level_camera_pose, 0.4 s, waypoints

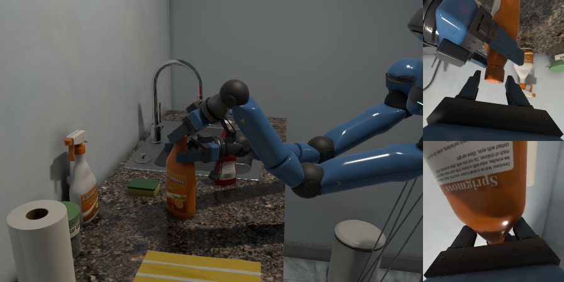R -98 478 1084, -88 -9 -47, 47 -1 -88, 71. L -81 428 1094, -64 65 40, -53 0 -85, 55. Camera 681, 1 38 93, 100 -2 0
R476620521412491453547499412071 L480607523436565540447500415055

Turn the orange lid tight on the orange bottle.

R475624521412493453547500412062 L479608523427565520474500403055
